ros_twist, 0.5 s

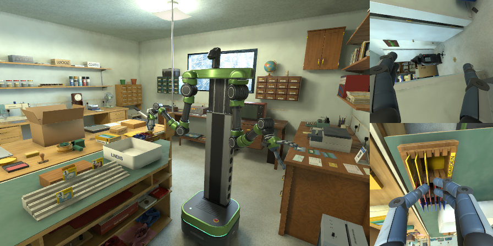R 189 -616 115, 26 7 -96, -7 100 5, 8, tips 0 -13 145, 12 12 147, -12 12 146. L 368 636 197, 55 78 -31, -18 -25 -95, 126, tips 0 75 145, 12 -74 147, -12 -74 147. Base. Camera 1473 765 587, -79 -58 -22, -60 80 1

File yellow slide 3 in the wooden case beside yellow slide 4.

right_twist: {linear: {x: 0.193, y: 0.122, z: 0.018}, angular: {x: 0.01, y: 0.00, z: -0.02}}
right_gripper: {position: 0.013}
right_thumb: {thumb_x: 0.000, thumb_y: 0.000, thumb_z: 0.000}
right_index: {index_x: 0.000, index_y: 0.000, index_z: 0.000}
right_middle: {middle_x: 0.000, middle_y: 0.000, middle_z: 0.000}
left_twist: {linear: {x: 0.001, y: 0.000, z: -0.001}, angular: {x: 0.00, y: 0.00, z: 0.00}}
left_gripper: {position: 0.126}
left_thumb: {thumb_x: 0.000, thumb_y: 0.000, thumb_z: 0.000}
left_index: {index_x: 0.000, index_y: 0.000, index_z: 0.000}
left_middle: {middle_x: 0.000, middle_y: 0.000, middle_z: 0.000}
cmd_vel: {linear: {x: 0.000, y: 0.000}, angular: {z: 0.000}}
